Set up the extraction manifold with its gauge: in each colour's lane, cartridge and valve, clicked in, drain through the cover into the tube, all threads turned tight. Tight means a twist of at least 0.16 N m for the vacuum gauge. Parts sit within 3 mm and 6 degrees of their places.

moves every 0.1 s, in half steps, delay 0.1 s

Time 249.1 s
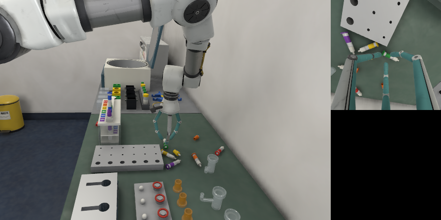C523 R509621452499600510492490599032t500478699i519511699m481511699e509486380

R498530498
R498530498
R498526498
R496524498
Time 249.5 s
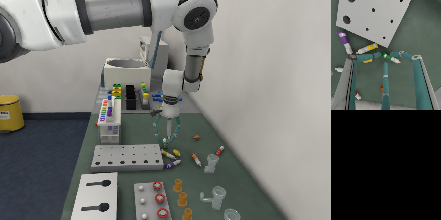C523 R510626452499600510492490599032t500478699i519511699m481511699e510490380

R498516498
hold
hold
hold
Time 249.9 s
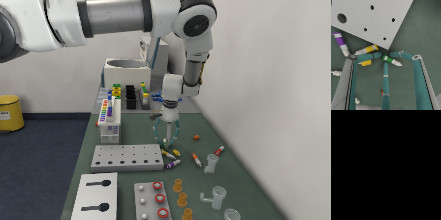C523 R510630452499600509492491599032t500478699i519511699m481511699e510493381

Rt500504500i495498500m504497500
Rt500510500i490495500m509495500
Rt500511500i490494500m509494500
Rt500501500i498498499m502499499
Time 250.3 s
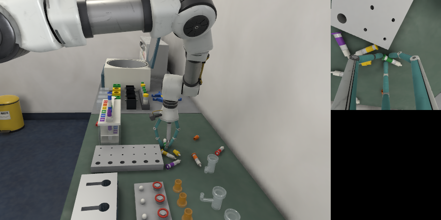C523 R509630452499600510492490599022t500483699i514509699m485509699e510493381

Rt500503498i493496496m507496497
Rt500508496i486493494m514493494
Rt500512496i484491494m516491494
Rt500509497i484492494
